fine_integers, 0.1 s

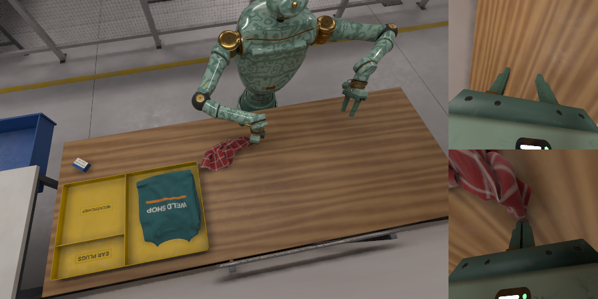R 465 -172 34, 0 1 -100, -91 41 0, 2. L 473 286 202, 53 -21 -82, -84 -6 -54, 53. Base. Camera 991 -414 1137, -42 6 -91, 18 98 -3
46452,-17162,3444,-17016,26329,93,182,47292,28583,20171,-19636,19741,-8043,5350,0,0,0

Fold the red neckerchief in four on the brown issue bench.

47408,-14672,4549,-17595,25854,3,0,47292,28567,20188,-19624,19781,-8047,5350,-6,5,-1
